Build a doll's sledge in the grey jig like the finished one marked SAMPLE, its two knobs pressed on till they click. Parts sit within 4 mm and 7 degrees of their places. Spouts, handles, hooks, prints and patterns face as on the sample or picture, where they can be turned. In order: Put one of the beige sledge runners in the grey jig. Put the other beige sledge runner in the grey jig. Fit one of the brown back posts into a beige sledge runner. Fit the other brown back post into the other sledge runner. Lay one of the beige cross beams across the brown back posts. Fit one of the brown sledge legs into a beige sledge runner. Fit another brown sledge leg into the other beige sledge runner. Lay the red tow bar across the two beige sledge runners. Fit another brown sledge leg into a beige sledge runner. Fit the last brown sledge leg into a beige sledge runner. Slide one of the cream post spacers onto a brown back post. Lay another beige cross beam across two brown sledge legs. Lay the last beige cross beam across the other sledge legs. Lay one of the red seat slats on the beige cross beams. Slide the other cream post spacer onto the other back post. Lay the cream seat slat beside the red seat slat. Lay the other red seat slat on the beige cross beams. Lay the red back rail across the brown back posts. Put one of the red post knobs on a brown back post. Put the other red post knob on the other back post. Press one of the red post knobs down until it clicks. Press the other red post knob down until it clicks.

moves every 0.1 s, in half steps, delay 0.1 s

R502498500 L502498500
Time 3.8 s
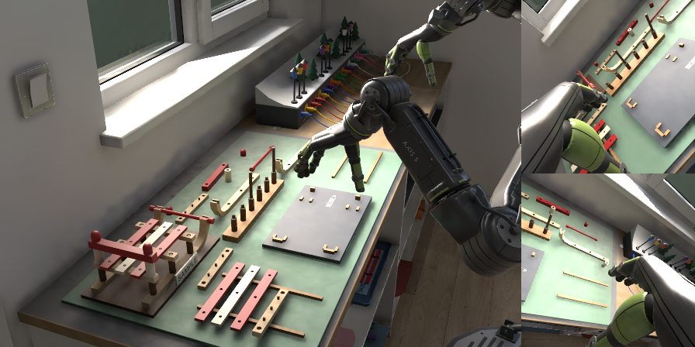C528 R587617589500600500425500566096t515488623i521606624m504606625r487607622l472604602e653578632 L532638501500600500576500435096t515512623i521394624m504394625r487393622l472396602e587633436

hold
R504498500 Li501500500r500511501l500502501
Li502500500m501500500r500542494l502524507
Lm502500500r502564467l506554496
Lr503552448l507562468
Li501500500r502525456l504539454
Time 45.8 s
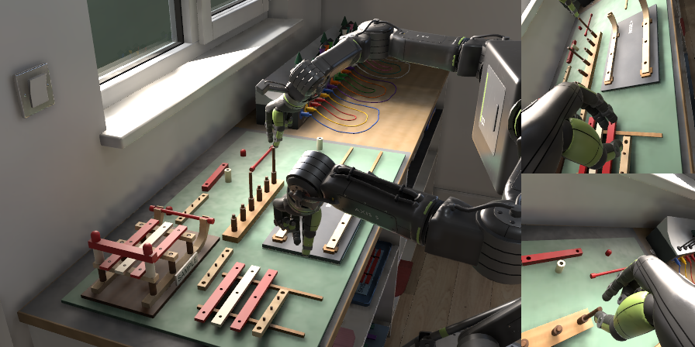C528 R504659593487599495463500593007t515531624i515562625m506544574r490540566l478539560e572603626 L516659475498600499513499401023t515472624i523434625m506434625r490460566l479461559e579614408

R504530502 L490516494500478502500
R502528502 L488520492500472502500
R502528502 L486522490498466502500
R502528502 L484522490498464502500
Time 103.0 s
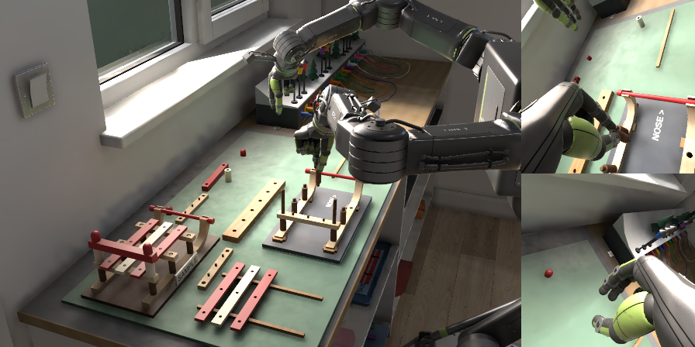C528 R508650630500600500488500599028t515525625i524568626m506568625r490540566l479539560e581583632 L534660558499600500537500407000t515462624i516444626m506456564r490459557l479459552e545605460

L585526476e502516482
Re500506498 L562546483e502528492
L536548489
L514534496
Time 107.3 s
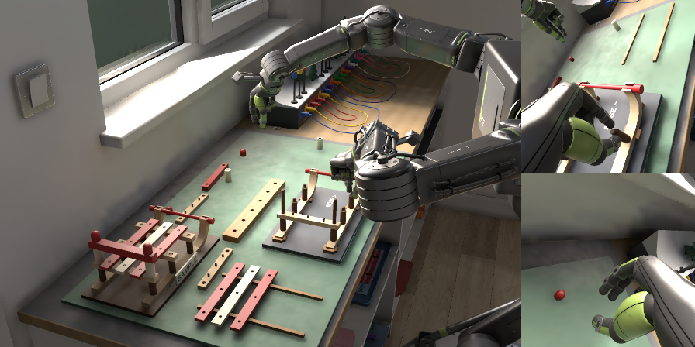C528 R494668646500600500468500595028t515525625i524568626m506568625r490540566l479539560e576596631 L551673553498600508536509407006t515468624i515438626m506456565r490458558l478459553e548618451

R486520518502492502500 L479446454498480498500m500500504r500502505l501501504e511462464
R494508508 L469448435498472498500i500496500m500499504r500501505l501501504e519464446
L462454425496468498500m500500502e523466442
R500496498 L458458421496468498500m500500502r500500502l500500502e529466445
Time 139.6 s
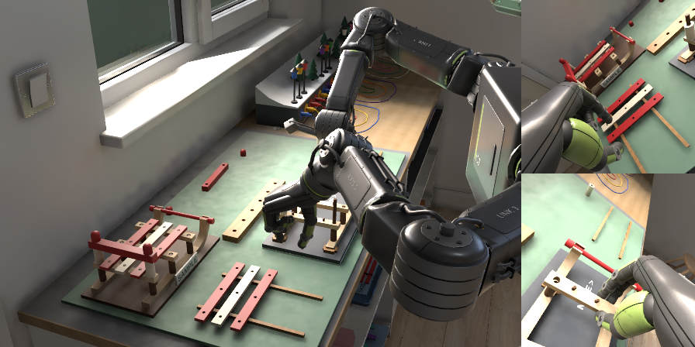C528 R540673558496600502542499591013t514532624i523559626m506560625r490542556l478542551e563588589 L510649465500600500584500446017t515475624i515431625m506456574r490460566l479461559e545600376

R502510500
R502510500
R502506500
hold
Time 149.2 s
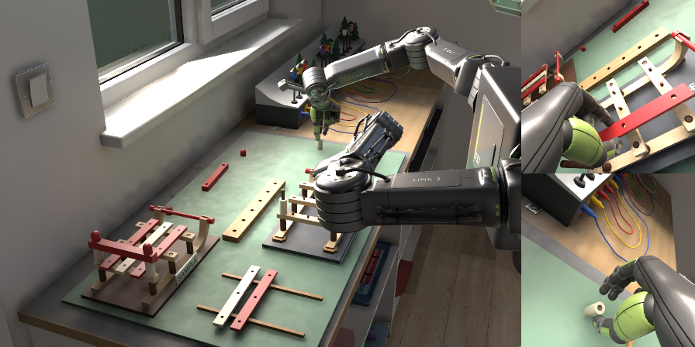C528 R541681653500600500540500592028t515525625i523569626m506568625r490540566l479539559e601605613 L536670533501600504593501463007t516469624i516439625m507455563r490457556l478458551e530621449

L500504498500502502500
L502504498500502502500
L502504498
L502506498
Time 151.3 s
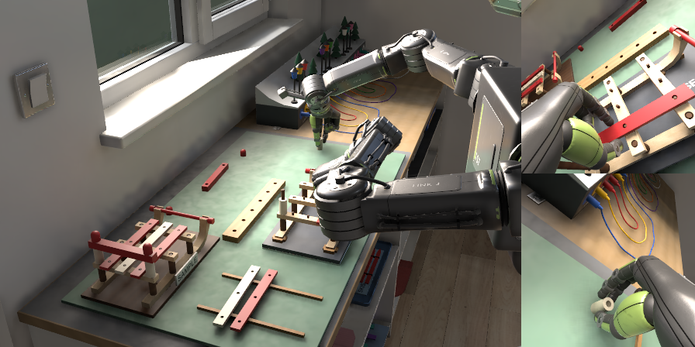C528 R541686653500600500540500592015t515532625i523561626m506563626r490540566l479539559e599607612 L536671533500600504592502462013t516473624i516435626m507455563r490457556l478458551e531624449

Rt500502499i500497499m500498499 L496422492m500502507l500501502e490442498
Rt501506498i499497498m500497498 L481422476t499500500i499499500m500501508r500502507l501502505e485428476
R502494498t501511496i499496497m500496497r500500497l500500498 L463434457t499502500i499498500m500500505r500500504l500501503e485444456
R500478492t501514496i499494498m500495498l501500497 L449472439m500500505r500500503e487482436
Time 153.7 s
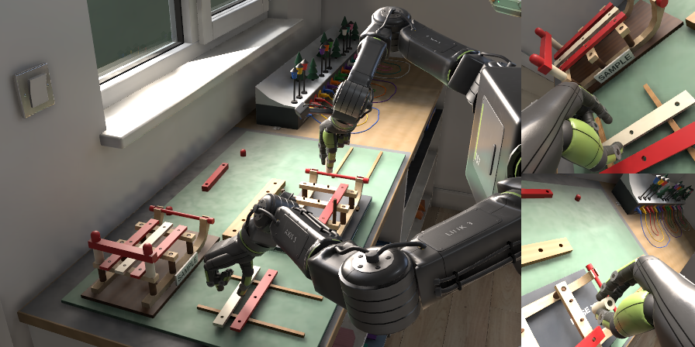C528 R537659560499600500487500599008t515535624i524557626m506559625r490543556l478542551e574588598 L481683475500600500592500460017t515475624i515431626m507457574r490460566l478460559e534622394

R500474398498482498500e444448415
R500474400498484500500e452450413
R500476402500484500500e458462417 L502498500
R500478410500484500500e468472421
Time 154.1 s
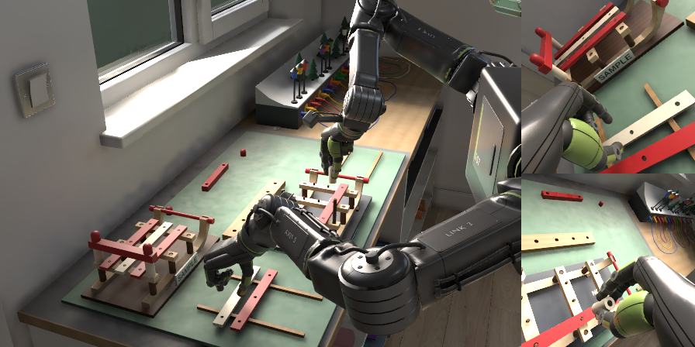C528 R536654538500600500474500597008t515535624i524557626m506559625r490543556l478542551e560576579 L481683474500600500592500460017t515475624i515431626m507457574r490460566l478460559e534622394

R500482422498486500500e482464426
R501492446498490500500e489474446
R503502470
R502504486498498500500
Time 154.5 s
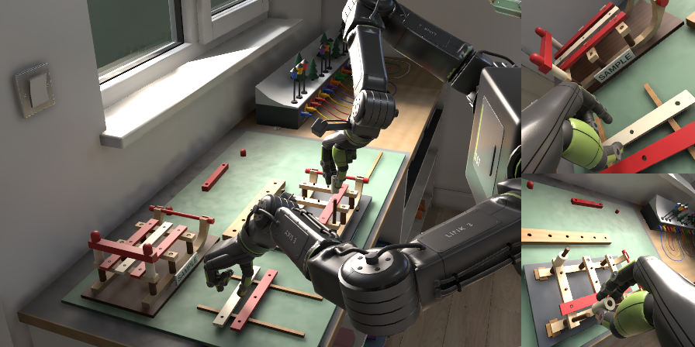C528 R535651521500600500464500593008t515535624i524557626m506559625r490543556l478542551e555570563 L481683474500600500592500460017t515475624i515431626m507457574r490460566l478460559e534622394

hold
hold
hold
hold
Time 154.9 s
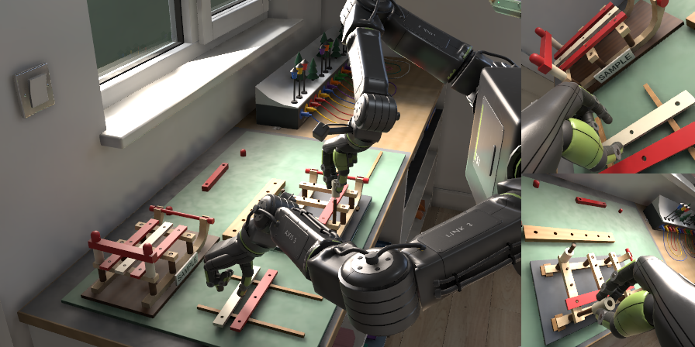C528 R535652519500600499464500593008t515535624i524557626m506559625r490543556l478542551e554570561 L481683474500600500592500460017t515475624i515431626m507457574r490460566l478460559e534622394

hold
hold
Rt500510497i498493497m500494497 L502498502
hold
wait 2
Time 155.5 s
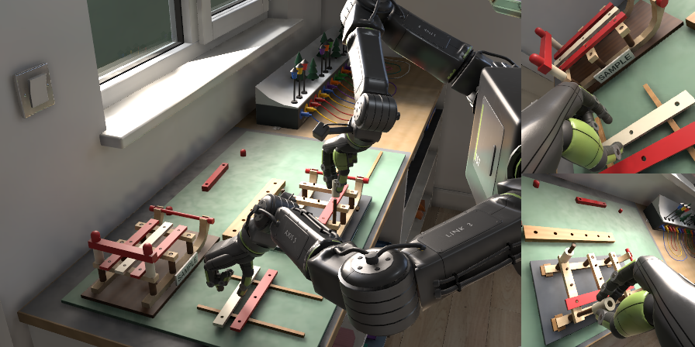C528 R535652519500600499463500593008t515534624i524556625m506559625r490543556l478542551e554570561 L481683475500600500592500460017t515475624i515431626m507457574r490460566l478460559e534622394

R500502502502500500500
R500506500504500500500
R500508500
R500508500502500500500
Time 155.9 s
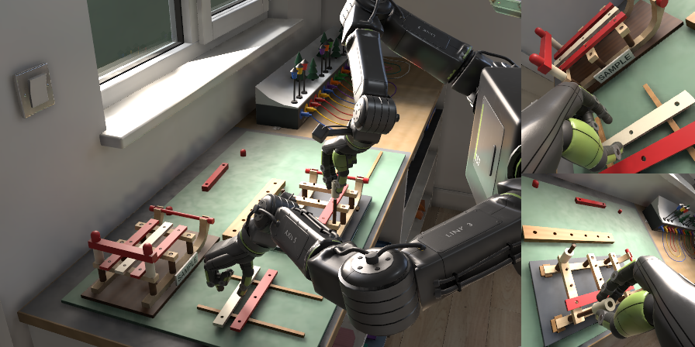C528 R535652519500600501463499593008t514534624i524556625m506559625r490543556l478542551e553571560 L481683475500600500592500460017t515475624i515431626m507457574r490460566l478460559e534622394

R502508500
R502508500
hold
R502500502
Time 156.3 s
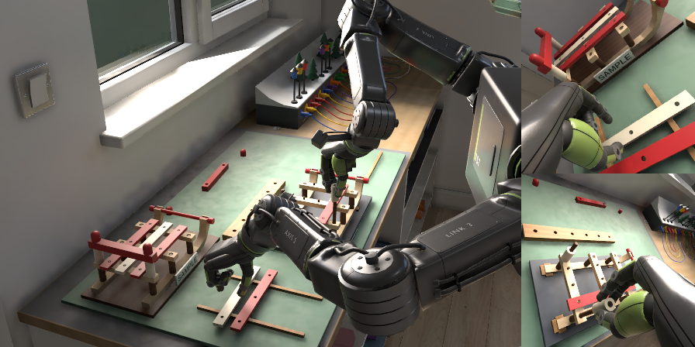C528 R535655519500600502463498593008t514534624i524556625m506559625r490543556l478542551e552572559 L481683475500600500592500460017t515475624i515431626m507457574r490460566l478460559e534622394

hold
hold
R502514500
R502530500
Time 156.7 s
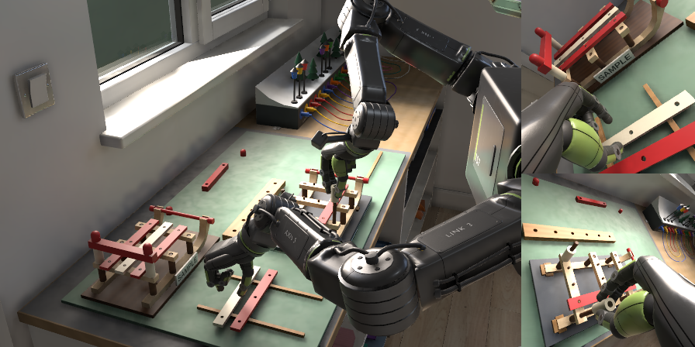C528 R535655519500600502463498593008t514534624i524556625m506559625r490543556l478542551e552572559 L481683475500600500592500460017t515475624i515431626m507457574r490460566l478460559e534622394

R502536502498500500500
R504536502
R504536500
R502534500
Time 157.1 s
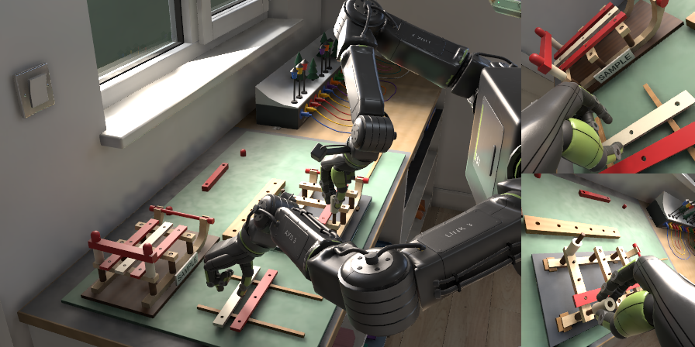C528 R535663519500600501464499593008t514534624i524556625m506559625r490543556l478542551e550577558 L481683475500600500592500460017t515475624i515431626m507457574r490460566l478460559e534622394

R502524500498500498500
R502514500
R502506502500500500500
hold
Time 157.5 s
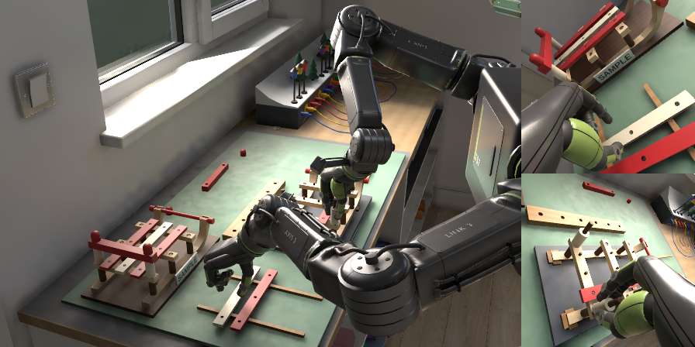C528 R535669519501600500463500593009t514534624i524556625m506559625r490543556l478542551e548581558 L481683475500600500592500460017t515475624i515431626m507457574r490460566l478460559e534622394

Rt502511496i499495498m500495498
hold
Rt501509498i499496499m500496499
Rt500503500i500498500m500499500 L502508502500498500500
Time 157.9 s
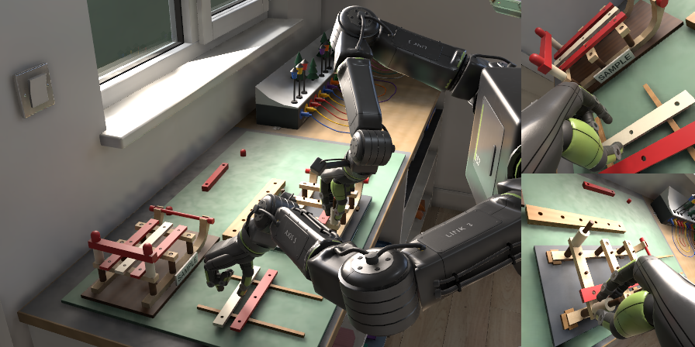C528 R535669519501600501463500593009t515534624i524556625m506559625r490543556l478542551e548581557 L481683475500600500592500460017t515475624i515431626m507457574r490460566l478460559e534622394

Rt500499500i500501500m500501500 L504518502500496500500t500496501i500506500
Rt500497500i500503500m500503500 L504522502
R502496500t500495500i500505500m500505500 L502520500t500495500i500506500
R502480500t500493500i500510500m500508500r500500503l500499504 L506512498t500499500i501507500
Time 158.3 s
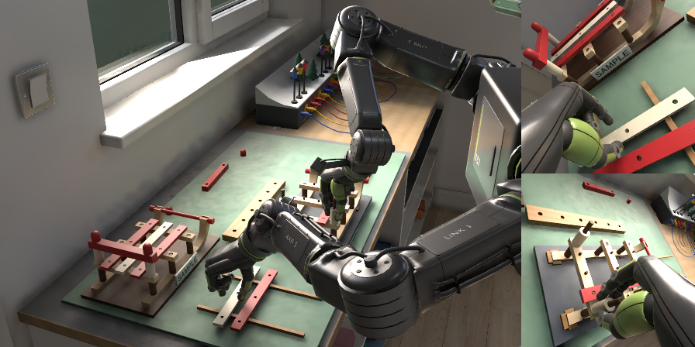C528 R535669519501600501463500593012t515532624i524558625m506561625r490543556l478542551e548581557 L481687475500600500592500462012t515473625i515435626m507457574r490460566l478460559e535625395

R502460500t500496500i500508500m500505500r500499504l500499503 L510502498i501506500
R502436502i500505500r500498507l501498506 Lt500498499i500503499
R500420510t500499500i500502500m500501500r500499504l500500503 Lt501491498i501505498m500500499r500500499l501500500
R489430540500498500500i500501500m500501500r500501504l500500503e541454549 Lt501486497i501508497m500500497r500500497l501500498
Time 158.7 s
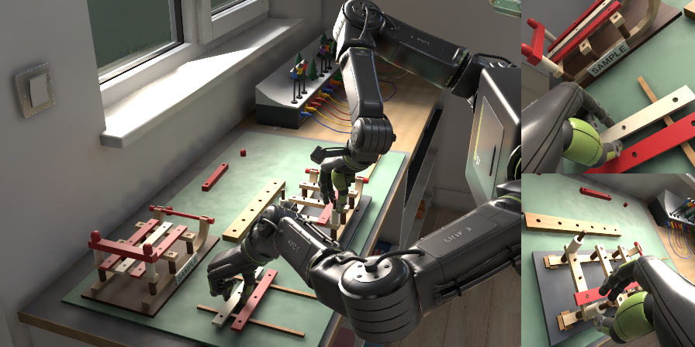C528 R535660519501600501463500593025t515527624i524567625m506567625r490541560l478540554e550576559 L482688474500600500592500462009t515472625i516440626m507457574r490460566l478460559e535626395

R477450570500494500500r500500502l500500502e546472573 L502496500t501486496i502510496
R470474589500494500500r500500502e548496587 L502482502i502512496m500500497r500500497l501500497
R468492599500494502500e550510587 L502466502t501488497m500500497r500500497
R466498601500492502500r500499501l501500501e554514583 L500448502m500500497l500500498
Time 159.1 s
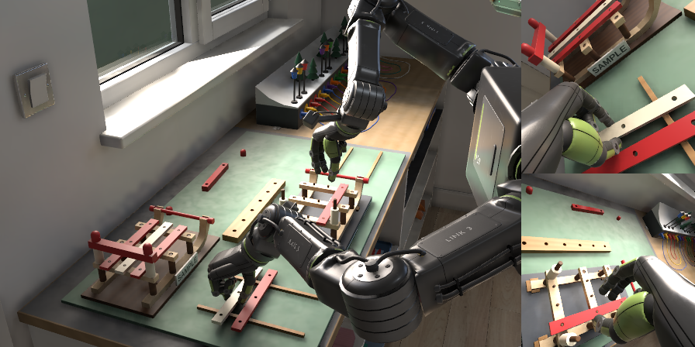C528 R530649532501600500460500592027t515526624i524568625m506568625r490541564l478540558e560570574 L482687474500600500592500462006t515469624i516439625m507456572r490460563l479460557e535625394

R466498599500492500500r500499501 L502434500m500500497r500500497l500500498
R466498599500494502500 L502432500e496464494
R466498599500494502500r500500501l500499501 L502438500m500500497r500499497l500499498e496464496
R466498599502492502500e551542559 L502452500
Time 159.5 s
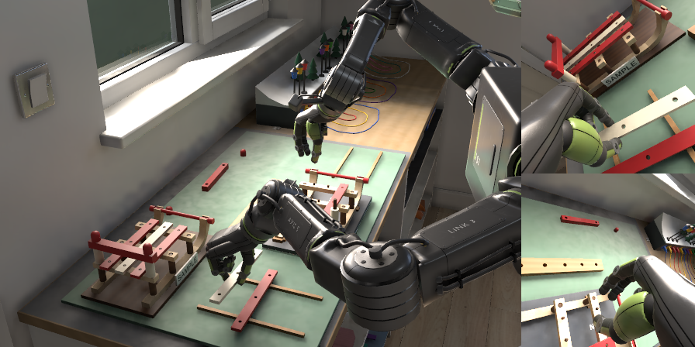C528 R523649554501600499455501589027t515526624i524568625m506568625r490540565l479540559e573574591 L482675474500600500592501462007t515469624i516439625m507456568r490460560l479460554e534618393

R466498597502492502500e549548555 L502466500m500500497r500499498l500499498
R466498597500494500500e545550547 L502482500
R466496595500494500500e537544535 Lm500500497r499499499l500499498
R470498587500494502500e532524523
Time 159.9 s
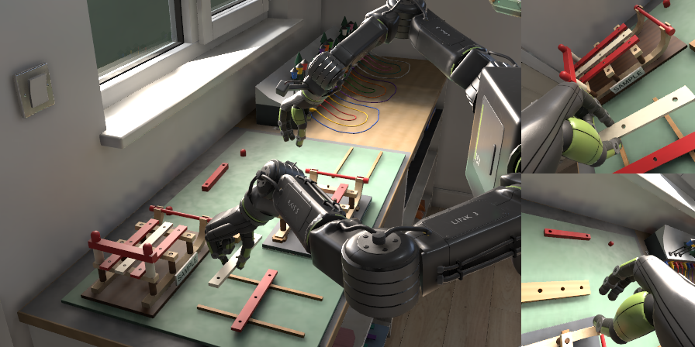C528 R515650577500600499450501587027t515526624i524568625m506568625r490540566l479539560e585584603 L483667474500600500592500462007t515469624i516439625m507456565r491459557l479459552e534614393

R474498573500494502500e524514514
R481496556 Lm500499499r500499499
R487496538502498502500
R494496518
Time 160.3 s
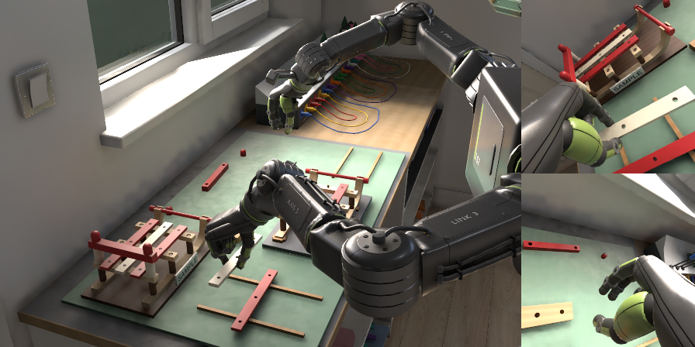C528 R510650594500600499447501585027t515526624i524568625m506568625r490540566l479539560e591588607 L483667475500600500592500462007t515469624i516439625m507456563r490458557l478458551e534614393

hold
R502498496500500500500
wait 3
R502496496 L500498498
R502496494
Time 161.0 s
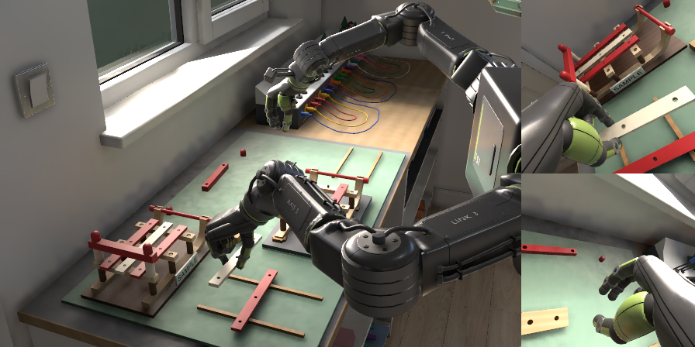C528 R509650597500600499447501585027t515526624i524568625m506568625r490540566l479539560e591589608 L483667474500600500592500462007t515469624i516439625m507455562r490458556l478458551e534614393

hold
hold
Lt502488496r500499500
hold
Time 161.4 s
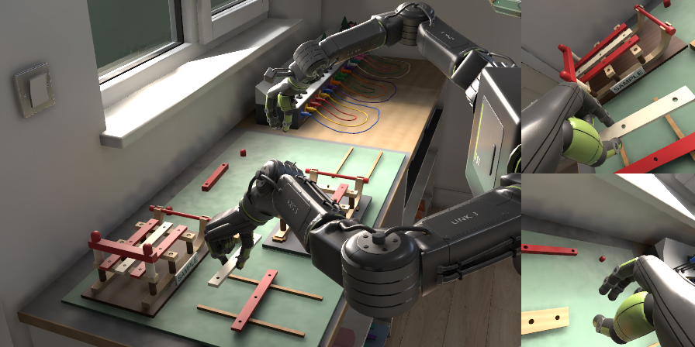C528 R509650596500600499447501585027t515526624i524568625m506568625r490540566l479539560e591588608 L482667474500600500592500462007t515469624i516439625m507455562r490458556l478458551e534614393

L502488498
L504470500
L512456512
L525450533502498500500
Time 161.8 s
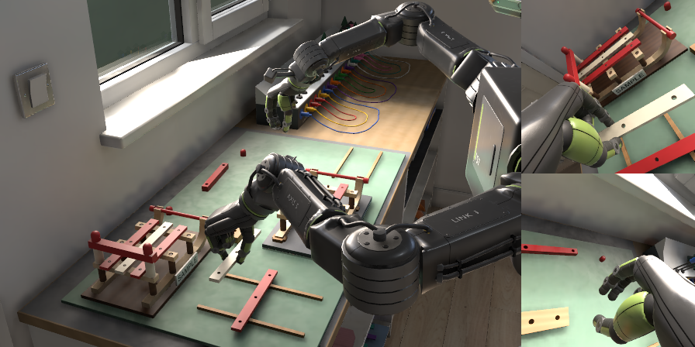C528 R509650596500600499447501584027t515526624i524568625m506568625r490540566l479539560e591588608 L483663475500600500592500462007t516469624i516439625m507455562r490457556l478458551e534613393

L539456555
L550474573
L558488581502500498500e477494564
L560494583e479490566
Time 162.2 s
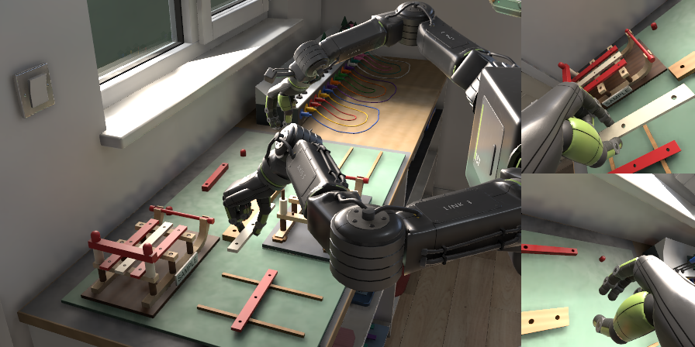C528 R509650596500600499447501585027t515526624i524568625m506568625r490540566l479539560e591588608 L492656488500600501593500463007t516469624i516439625m507455562r490457556l478458551e531610400

L560494583
R502496498 L560492583502498500500
L560492581
L560494581502500498500
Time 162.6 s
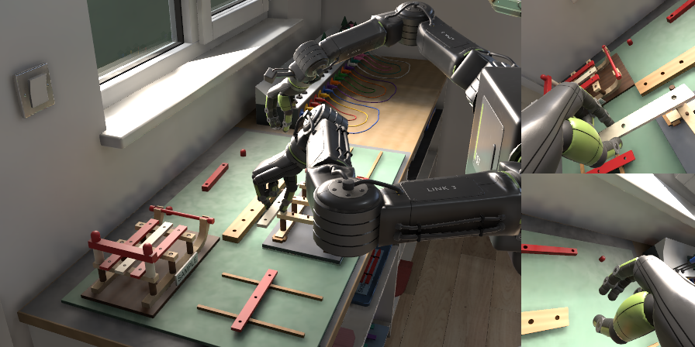C528 R509650596500600499447501584027t515526624i524568625m506568625r490540566l479539560e591588608 L506655507500600502593500464007t516469624i516439625m507455562r490457556l478458551e526609416

L558492581502500498500e498498588
L558492581e502492588
Re498508500 L558502581502500500500e508498588
L556520577502498498500e514510586
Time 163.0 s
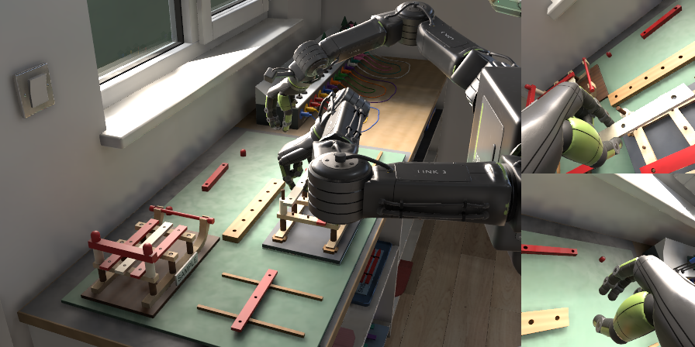C528 R509650596500600499447501584027t515526624i524568625m506568625r490540566l479539560e591588607 L519654525501600503593500464007t516469624i516439625m507455562r490457556l478458551e526608435

L545536561e515520566
L529558537502500500500
L514556516
L506544504
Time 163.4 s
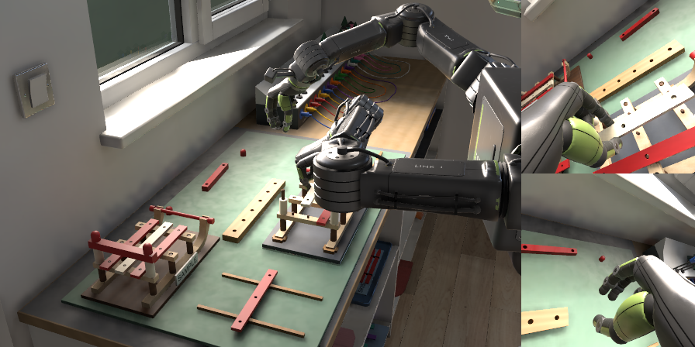C528 R509650596500600499447501585027t515526624i524568625m506568625r490540566l479539560e591589608 L527664537502600504593499464007t516469624i516439625m507455562r490457556l478458551e529613450

L502528498e504530500
L502510498
hold
hold
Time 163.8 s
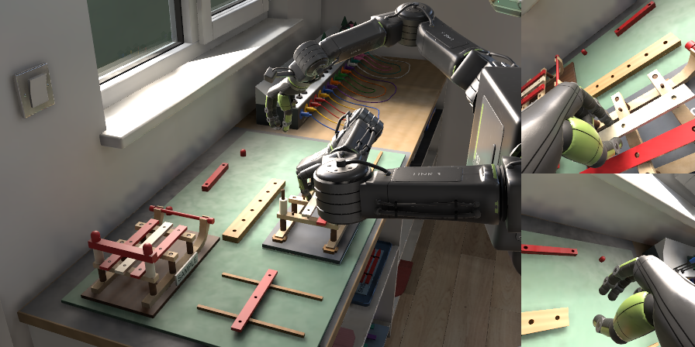C528 R509650596500600499447501584027t515526624i524568625m506568625r490540566l479539560e591589608 L528669537502600504593500464007t516469624i516439625m507455562r490457556l478458551e530618451

hold
L502500496
L502502496500502502500
L502504496500504502500e502510502
L502504496500504502500e502516498
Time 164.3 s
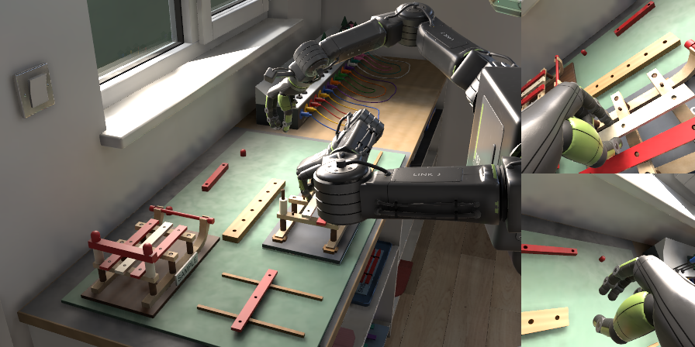C528 R509650596500600499447501585027t515526624i524568625m506568625r490540566l479539560e591589608 L528670537501600504593500463007t516469624i516439625m507455562r490457556l478458551e530618451

L502504498e504520500
L502504498e504520500
L502508498e504516504
L502510498
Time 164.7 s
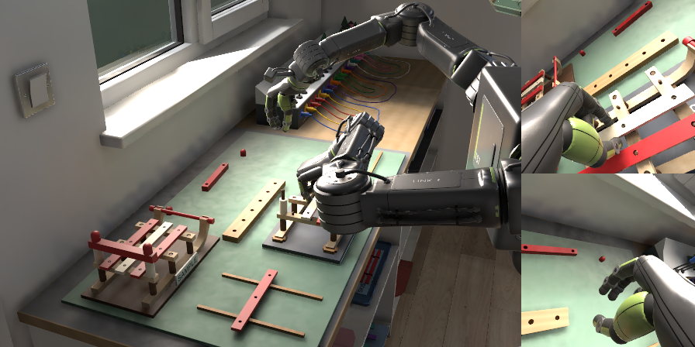C528 R509650596500600499447501584027t515526624i524568625m506568625r490540566l479539560e591589608 L528672537501600504593501462007t516469624i516439625m507455562r490457556l478458551e531622450

hold
hold
hold
L500498498t501494499i501506499
L496498500t500501500i500501500
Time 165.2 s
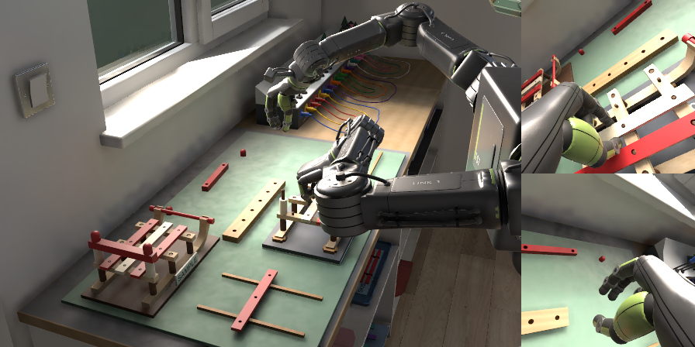C528 R509650596500600499447501585027t515526624i524568625m506568625r490540566l479539560e591589608 L528673537501600504593501462007t516469624i516439625m507455562r490457556l478458551e531624450

Lt500502500i500498500
L500496498t500504500i500496500
L502480498i500495500
L500458496
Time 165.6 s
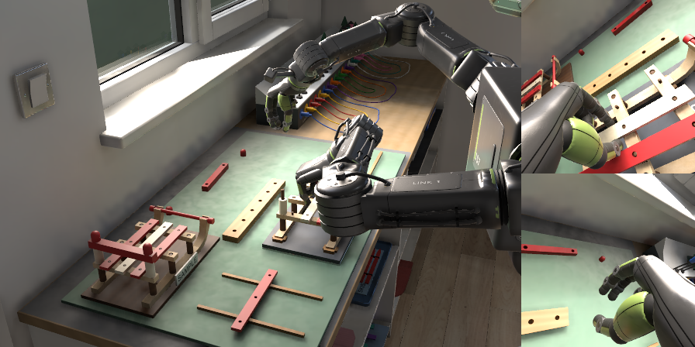C528 R509650596500600499447501585027t515526624i524568625m506568625r490540566l479539560e591589608 L527672537501600504593501462011t516472624i516437626m507455562r490457556l478458551e531623450

L494436484t500500499i500497500m500501504r500502502l500501501
L485426466498500500500t499501500i499497500m500502507r500501504l501502505
L473442441m499501509r500503505l500501504
L462470417r500501506l500501503e484482420
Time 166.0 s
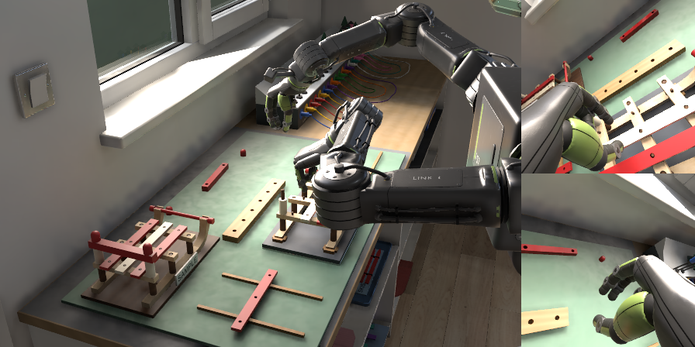C528 R509650596500600499447501584027t515526624i524568625m506568625r490540566l479539560e591589608 L525660534500600504593501462014t516474624i516433626m507457566r490459558l478459552e529618447

L454494405t500501500m500500502l500500502e488490406
L452510405498502500500m500500502r500499503
L454516405m500500502r500500502l500500502
L454516405r500500502
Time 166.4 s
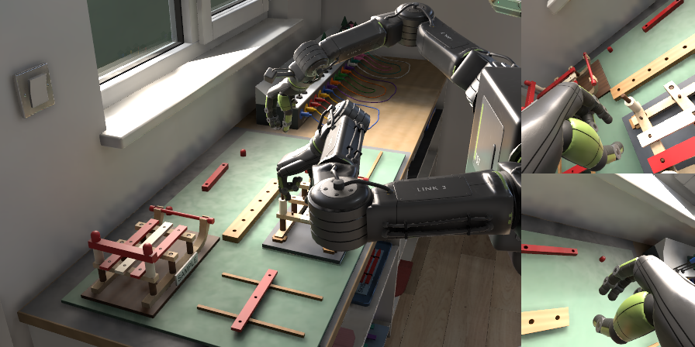C528 R509650596500600499446501584027t515526624i524568625m506568625r490540566l479539560e591589608 L515658515501600503592501462016t515475624i515431626m506457571r490460564l478460556e526616427

L454516405498500502500m500499502l500500502
L454516405e520498414
L454518405498500500500
L454518405498502500500l501500501
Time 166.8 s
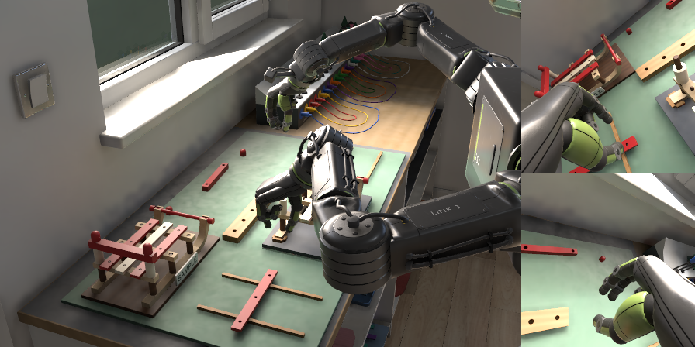C528 R509650596500600499446501584027t515526624i524568625m506568625r490540566l479539560e591589608 L504662494500600502592501461017t515475624i515431626m506457574r490460566l478460558e529617406

L456530409
L460546417
L471562441498500502500l500501501
L485568466e514524486
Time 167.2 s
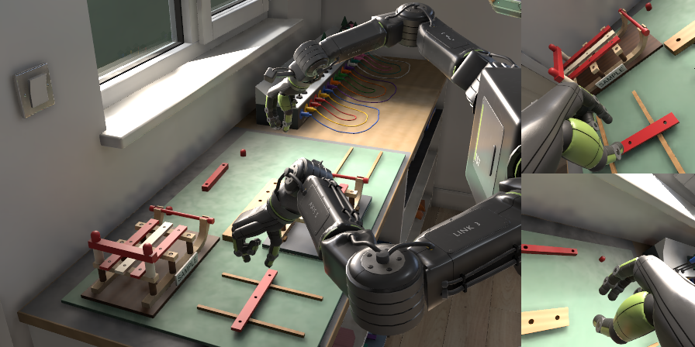C528 R509649596500600499447501584027t515526624i524568625m506568625r490540566l479539560e591589608 L494670475500600501592500460017t515475624i515431626m506456574r490460566l479460559e536620389

L494558484
L498540494
L502520498
hold
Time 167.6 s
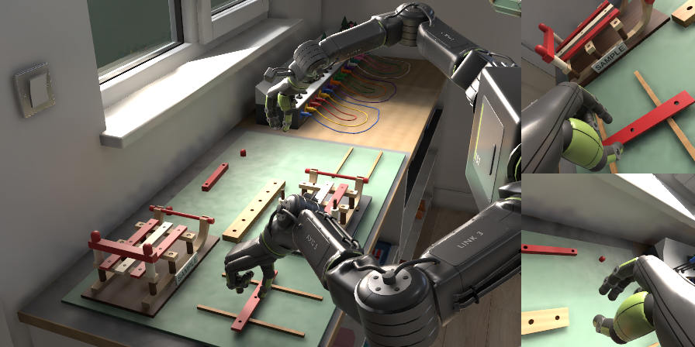C528 R509650596500600499447501585027t515526624i524568625m506568625r490540566l479539560e591589608 L491682470500600500592500460017t515475624i515431626m506456574r490460566l479461560e539625387

hold
L502508500500498500500
L502520500t500496500i500507499
L502524500500498498500
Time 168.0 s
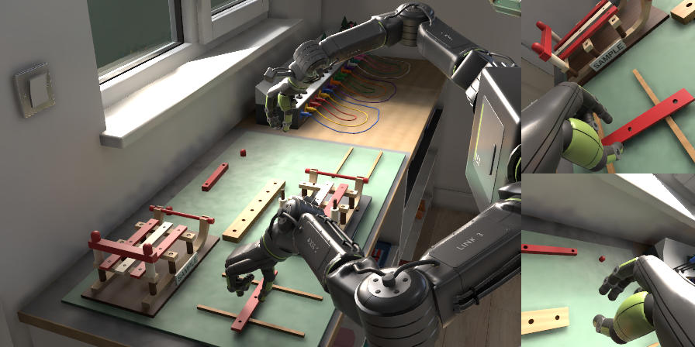C528 R509650596500600499447501584027t515526624i524568625m506568625r490540566l479539560e591589608 L491684471500600500592500461017t515475624i515431626m506456574r490460566l479461560e539626388

L502520500t500496500i500506500
L502510500t500496500i501504500
Li501504500
Lt500501500i500502500
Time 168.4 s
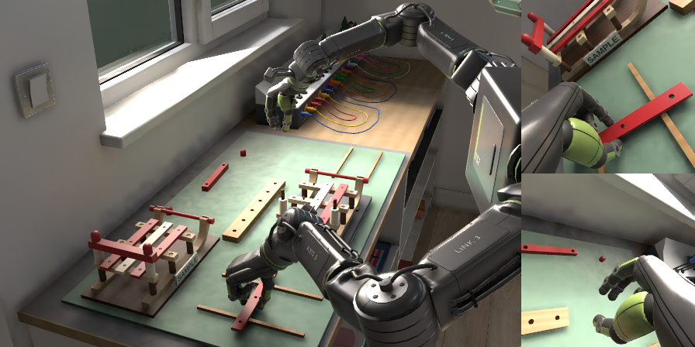C528 R509650596500600499447501585027t515526624i524568625m506568625r490540566l479539560e591589608 L491688471501600500592499462010t515471624i515437626m506456574r490460566l479461560e539628389

Lt500497499i500505499m500500499l500500499
Lt501492498i501509497m500500497r500500497l501500497
L502496498t501488497i502511496
L502482498m500500497r500500497
